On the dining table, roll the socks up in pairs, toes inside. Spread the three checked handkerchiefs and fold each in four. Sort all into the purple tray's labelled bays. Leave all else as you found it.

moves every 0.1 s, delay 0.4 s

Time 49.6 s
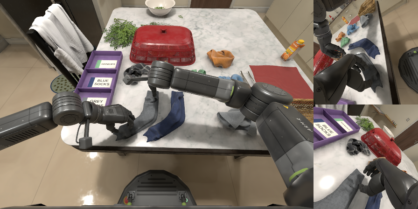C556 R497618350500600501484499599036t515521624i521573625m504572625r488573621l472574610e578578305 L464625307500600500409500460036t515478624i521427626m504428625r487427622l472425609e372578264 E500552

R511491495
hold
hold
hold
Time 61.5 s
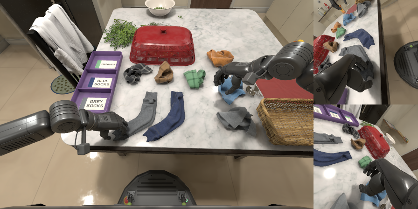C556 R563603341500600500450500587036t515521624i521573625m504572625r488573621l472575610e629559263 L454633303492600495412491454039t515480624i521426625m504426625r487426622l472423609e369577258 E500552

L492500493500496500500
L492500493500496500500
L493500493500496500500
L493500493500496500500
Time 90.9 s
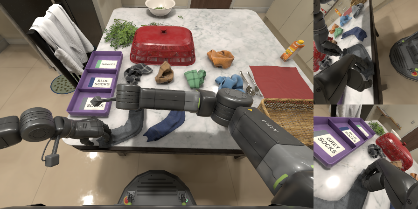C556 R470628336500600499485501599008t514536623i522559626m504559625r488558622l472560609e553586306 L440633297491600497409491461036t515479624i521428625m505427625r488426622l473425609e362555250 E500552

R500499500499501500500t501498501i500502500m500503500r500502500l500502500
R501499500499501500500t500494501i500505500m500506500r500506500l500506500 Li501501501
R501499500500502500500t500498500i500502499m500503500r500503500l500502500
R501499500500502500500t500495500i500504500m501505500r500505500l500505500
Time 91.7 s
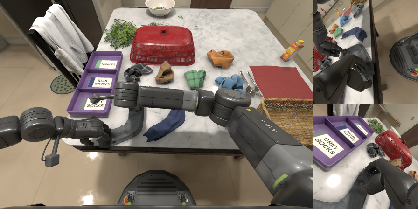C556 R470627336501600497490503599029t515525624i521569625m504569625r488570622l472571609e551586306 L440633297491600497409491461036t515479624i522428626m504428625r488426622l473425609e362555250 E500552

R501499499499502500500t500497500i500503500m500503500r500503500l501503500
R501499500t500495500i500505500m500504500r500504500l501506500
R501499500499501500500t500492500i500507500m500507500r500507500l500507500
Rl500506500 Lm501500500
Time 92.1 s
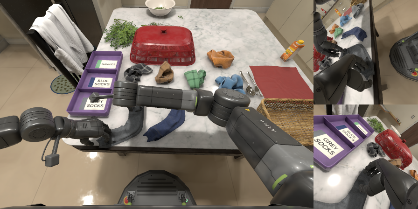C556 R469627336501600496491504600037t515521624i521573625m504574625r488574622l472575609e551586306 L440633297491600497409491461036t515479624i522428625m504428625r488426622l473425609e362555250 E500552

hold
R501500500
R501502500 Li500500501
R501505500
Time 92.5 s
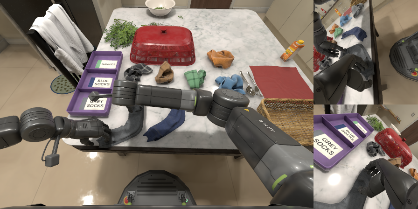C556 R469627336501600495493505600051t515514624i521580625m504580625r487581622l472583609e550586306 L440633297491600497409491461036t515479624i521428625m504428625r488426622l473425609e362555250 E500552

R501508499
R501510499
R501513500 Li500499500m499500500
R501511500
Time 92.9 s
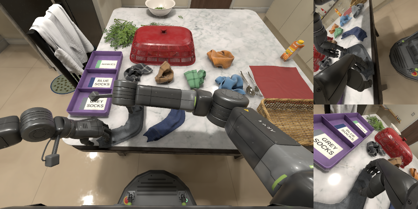C556 R469628337501600495493505600056t514511624i521582625m504582625r487583622l473585609e550586306 L440633297491600497409491461036t515479624i521428626m505428625r488426622l473425609e362555250 E500552

hold
hold
hold
R500499498500501500500 L501500496500498500500
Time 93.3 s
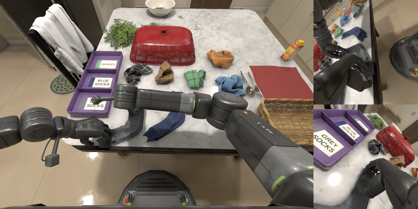C556 R469633337501600495493505600056t514511624i521582625m504582625r487583622l473585609e550588305 L440633297491600497408491461036t515479624i521428626m504428625r488426622l473425609e362555250 E500552

R499499497 L501500493501497499500
R498499496500501501500 L500500491501496499500i500499499
R498499496 L500500491501496499500
R498499495500501500500 L500500491500496499500m501499500
R498499496 L500500492500496499500
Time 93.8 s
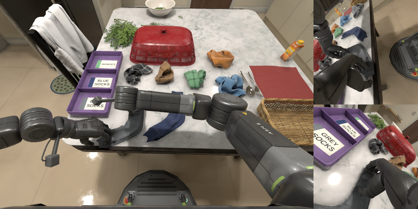C556 R469634336501600495493505600056t514511624i521582625m504582625r487583622l473585609e550589304 L440633296491600497409491460036t515479624i521428626m504428625r488426622l473425609e362554250 E500552

R497499496 L501500492501496498500
R498499496500501500500 L501500492501496498500
R498499496 L500500491501496499500i500500501
R499499496e497498501 L500500491500496499500m500500501
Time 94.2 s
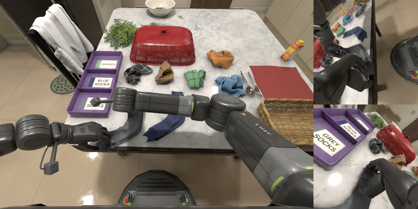C556 R468634335500600495495505600056t514511624i521582625m504582625r487583622l473585609e549589304 L440634293493600497411493455037t515479624i521427625m504427625r488426622l473425609e361554245 E500552

R498499496500501501500e497495503 L500500492500496499500
R498499496e497493503 L501500492501496499500i500501500
R498499497e496493503 L501501491501496499500
R499499497500501500500e496494503 L500500492501497499500m499500500
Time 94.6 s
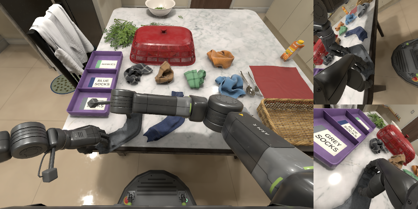C556 R467634333500600495496505600056t514511624i521582625m504582625r487583622l473585609e548590304 L440634290496600498414496450037t515479624i521426625m504427625r488426622l473425609e361553242 E500552

Re497496502 L500500495500498499500
R500499499
hold
hold
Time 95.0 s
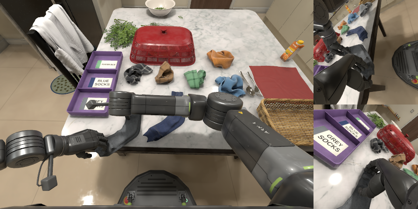C556 R466634332499600495497505600056t514511624i521582625m504582625r487583622l473585609e547587305 L439634286498600499417498444037t515479624i521427626m504427626r488426622l473425609e360551237 E500552

hold
hold
Lm501500499
L502499501
hold
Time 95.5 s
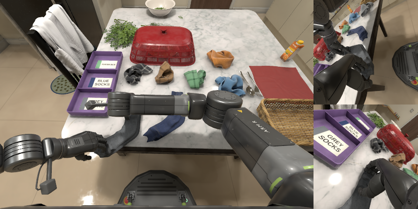C556 R466634332500600495498505600056t514511624i521582625m504582625r487583622l473585609e546587305 L439635285499600499418499443037t515479624i521427626m504427625r488426622l473425609e360551237 E500552

hold
Lm500500501
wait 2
R501500499 L500501498503500495500t500501500i500499500m500499500l500499500
L499503497507500490500t500502500r500499500
R501500499 L498504497509499488500
L499504497509500488500t500502500i500498500m499498500r500498500l500498500
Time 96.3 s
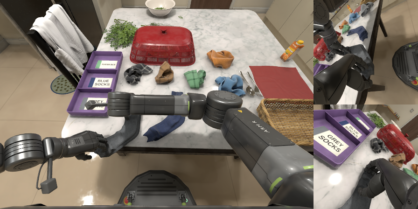C556 R466634332500600495498505600056t514511624i521582625m504582625r487583622l473585609e546587305 L439634286499600499418499443036t515479624i521427626m504427626r488426622l473425609e360551237 E500552

R501500500 L499504497509500487500
L499504498509500487500t500502500m500497500r500498500
L500503498509500487500t500501500
L500504499509500488500
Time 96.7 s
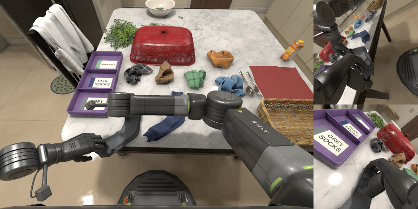C556 R466634332500600495498505600056t514511624i521582625m504582625r487583622l473585609e547587305 L439636285512599509419515443039t515481624i521426626m504426625r488426622l473424609e360549233 E500552

L500504499509500487500
R501500500 L500504499509500487500m500501500r500501500
L501505499509500486500
L502505500509500486500t500499500
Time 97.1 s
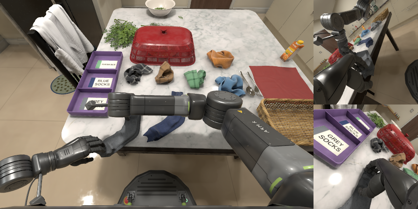C556 R466634332500600495498505600056t514511624i521582625m504582625r487583622l473585609e547587305 L439637285532592522424539447043t515482624i521425626m504423625r488423622l473422609e360549230 E500552

L502504501510500487500m500501500
L501502501509500488500t500497500i500503500m500503500r500503500l500502500e503517517
L502501500506500492500t500496500m500501500r500506500l500506500
L503499501502500496500t501489498i500506499m500503499r500506500l500507500
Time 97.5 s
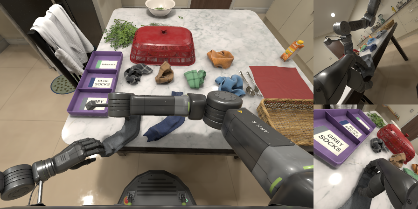C556 R466634332500600495498505600056t514511624i521582625m504582625r487583622l473585609e547587305 L440639285547582532433557453042t515482624i521425626m504424625r488424622l473422609e360551234 E500552

L503498502501500499500t500497500i500504500m500504500r500503500l500502500
L503497502t501493499i500505499m500503500r500504500l500504500
L503497501t500502501i500501501m500501501r500502500l500502500
L502497501500500499500t500498500i500504500m500505500r500504500l500505500
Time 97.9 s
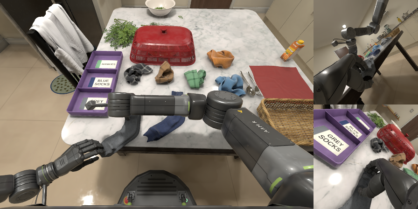C556 R466634331500600495498505600056t514511624i521582625m504582625r487583622l473585609e547587305 L441639286558571540442571460034t515477624i521428625m504427625r488430622l473427609e361558242 E500552

Rm499501500 L502497501t499498500
L503496501t500496500i500506500m500505500r500505500l500505500
L503496501501500500500m500505500
L503496501t500497500i500505500m500505500r500504500l500504500
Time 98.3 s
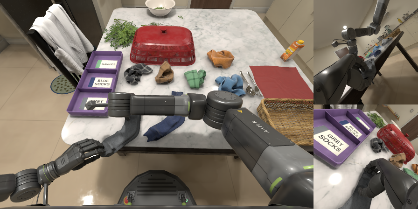C556 R466634332500600495498505600056t514511624i521582625m504582625r487583622l473585609e547587305 L441639286558570541442571460028t515473624i521432626m504429625r488433622l473430609e361558242 E500552

L503496502500500501500t500497500m500505500
Rm500500501 L503496502499500502500t500497500i500504500m500505500r500504500l500504500
L503495502498500502500t500496500i500503500m500504500
Rm501500501 L503496501498500503500t500496500i500505500m500505500r500505500l500505500
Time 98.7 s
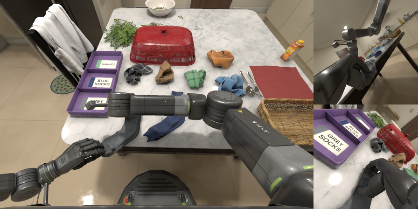C556 R466634331500600495498505600056t515511624i521582625m503583625r487583622l473585609e547587305 L442637287559569541443572461017t515470624i521438626m504437625r488438622l472436609e361558242 E500552

L503496501498500503500t500496500i500506500m500505500r500505500l500506500
L503497501498500503500t500496500i500506500m500505500r500506500l500506500
L502498501t500496500i500506499m500506499r500506500l500506500
Lt499496500i500507498m500506499r500506500l500506500
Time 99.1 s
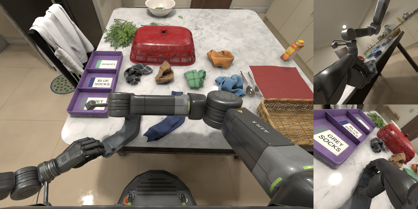C556 R466634332500600495498505600056t515511624i521582625m503582626r487583622l473585609e547587305 L443636287558572540441570459009t515466624i521442626m504442625r488442622l472440609e361556241 E500552

Lt500494500m500506500r500505499
Rm500501500 Lt500495499i500504499m500503500
Lt502483494i499509497m500505497
Rm500501499 Lt503470487i498516493m501509495
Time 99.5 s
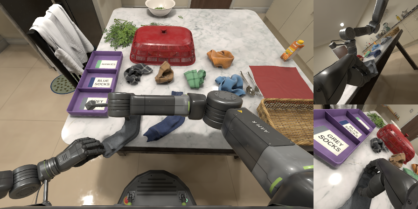C556 R466634332500600495498505600056t515511624i521582625m504582626r487583622l473585609e547587305 L443636288555574538439567458000t515463625i521448626m504448626r488449622l472448610e361555239 E500552

Lt504464482i497520490m501511493
Lm501511494
hold
hold
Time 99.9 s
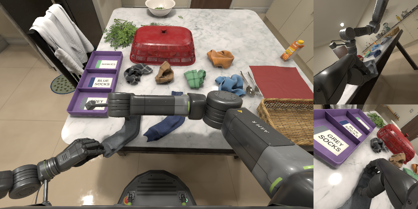C556 R466634332500600495498505600056t515511624i521582625m504583625r487583622l473585609e547587305 L443636288555574538439567458000t515462625i521449626m504450626r488453621l472451610e361555239 E500552

Rm500500501 Li496520491
hold
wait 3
Le500501498
hold
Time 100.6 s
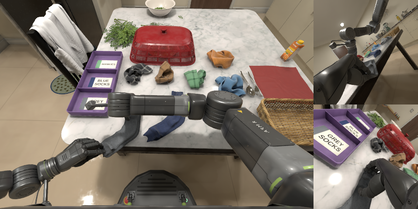C556 R466634332500600495498505600056t515511624i521582625m504583625r487583622l473585609e547587305 L443636288555574538439567458000t515461625i523449626m503450626r488453621l472451610e361555239 E500552

Le501500498
Rm500499500 Le501500498
Le501501496
hold
Rm500501500
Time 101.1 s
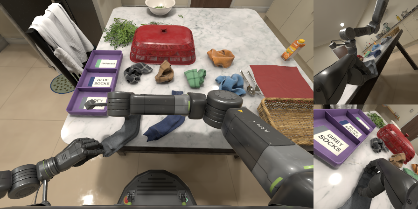C556 R466633331500600495498505600056t515511624i521582625m504582625r487583622l473585609e547587305 L443635287555574538439567458000t515461625i523449626m503450626r488453621l472451610e361555238 E500552

Le500500498
hold
L501499500499499501500
L501495501498499503500
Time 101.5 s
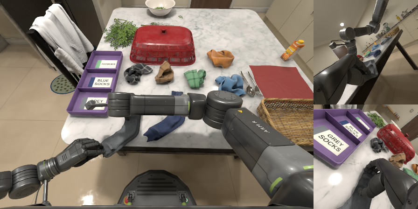C556 R466634331500600495498505600056t515511624i521582625m504582625r487583622l473585609e547587305 L443635287555574538439567458000t515461625i523449626m503450626r488453621l472451610e361555238 E500552

L501493501496500506500
R501499501 L502492501495500507500
L502493502495500507500
R502499503 L502496503496500506500
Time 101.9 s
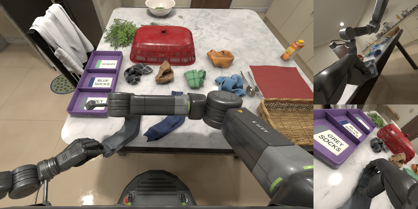C556 R466634331500600495498505600056t515511624i521582625m504582625r487583622l473585609e547587305 L443635288553576538438565457000t515461625i523449626m503450626r488453621l472451610e361554237 E500552

R502499505 L502498504496500505500
R503499508 L504498507497500504500
R504499510 L505498510497500504500
R505500511 L506498512497500504500
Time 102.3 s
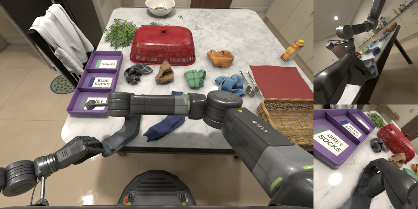C556 R466634332500600495498505600056t515511624i521582625m504582625r487583622l473585609e547587305 L443633288546583532432556453000t515461625i523449626m503450626r488453621l472451610e360550235 E500552

R505500512 L507498513497500504500
R506499513 L507498513497500505500
R506499513 L506498513497500505500
R506499512 L506498512497500504500
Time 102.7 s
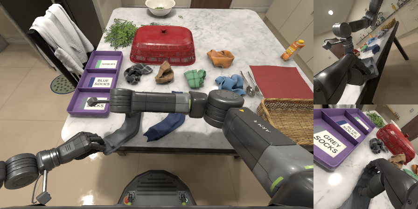C556 R467634336500600495497505600056t515511624i521582625m504582625r487583622l473585609e548586306 L445633292541587528429550450000t515461625i523449626m503450626r488453621l472451610e360551236 E500552

R505499510e501499500 L506499510497500504500e501510501
R504499507e502495502 L506499508497500505500e501512499
R504498504 L506498505497500505500e500512496
R504492502 L505497503496500507500e501513494
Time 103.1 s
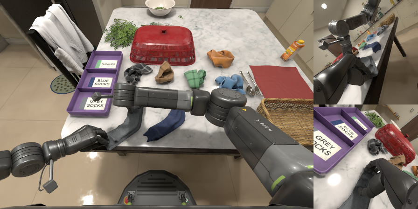C556 R469634340500600495498505600056t515511624i521582625m504582625r487583622l473585609e549585306 L446633297536590525426544448000t515461625i523449626m503450626r488453621l472451610e360553238 E500552

R503486500 L504496502495499509500e502514495
R502478499 L503495503494499510500
R502473499 L503494503494500509500
R503472500 L504494503493500509500
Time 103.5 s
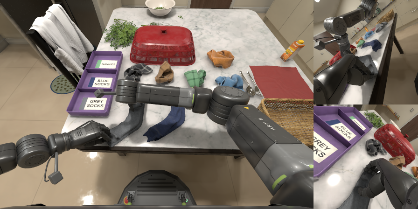C556 R470634343500600495498505600056t515511624i521582625m504583625r487583622l473585609e550584307 L448633299531593520423537447000t515461625i523449626m503450626r488453621l472451610e361557239 E500552

R504476499500499500500 L504495502493500510500
R508482499501496500500 L504496502493499509500
R512485499501493500500 L504496502493498509500
R519487499501492500500 L505495502493498509500
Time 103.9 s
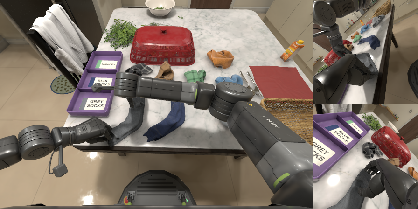C556 R471623343499600495498505600056t515511624i521582625m504583625r487583622l473585609e551580309 L449631300516598511420519444000t515461625i523449626m503450626r488453621l472451610e362564239 E500552

R524487499501492500500 L505495503493498510500
R531488499501492500500e535492500 L505496503493498510500
R535489499501492500500 L505496503493498509500
R538490499500491500500 L505496503493498509500
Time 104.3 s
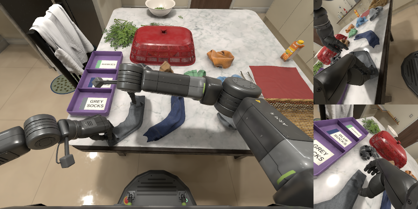C556 R475618343500600496491504600056t515511624i521582625m504583625r487583622l473585609e555578310 L450630301505600502419505441000t515461625i523449626m503450626r488453621l472451610e364571241 E500552

R540490498500492500500 L504496503493497510500
R542491498501492500500 L504497502493497510500
R542492498501492501500 L505497503493498509500
R543492499501492500500e545490482 L505497503493498509500
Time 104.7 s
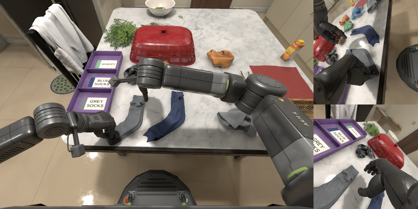C556 R489613343500600497478503597056t515511624i521582625m504583625r487583622l473585609e573574308 L451628302490599491422487439000t515461625i523449626m503450626r488453621l472451610e370584251 E500552

R541493499501492500500e542489480 L505497504493498509500
R539494498501492500500e539490478 L505498504493498509500
R537495498500492500500 L505499504492497509500
R534496498500494500500 L504500504491497510500
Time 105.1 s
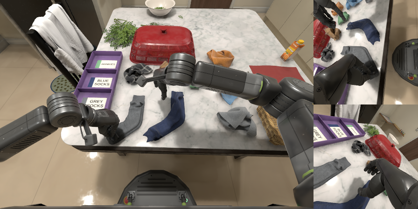C556 R506609342500600499467501594056t515511624i521582625m504583625r487583622l473585609e591572302 L452627303478596480427470438000t515461625i523449626m503450626r488453621l472451610e377590262 E500552

R532496499500495500500 L504501504490496510500e519500528
R531496498500496500500 L505501504489496510500e517493530
R531496498500496500500 L505500505489496510500e516489530
R530496498500496500500 L504500505489496510500e517488528
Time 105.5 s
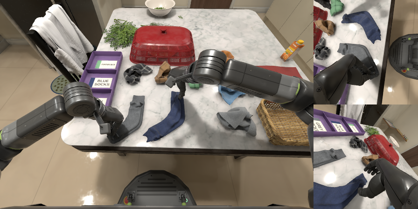C556 R521608342500600500457500590056t515511624i521582625m504583625r487583622l473585609e606569293 L453627304467589469434454440000t515461625i523449626m503450626r488453621l472451610e385593272 E500552

R531497499500496500500 L504501505489496511500e517488526
R530497498500496500500 L504501505489496510500e517488524
R530497498500496500500 L504502505489496510500e517488523
R529497498500496500500 L504503506489496510500e517488521
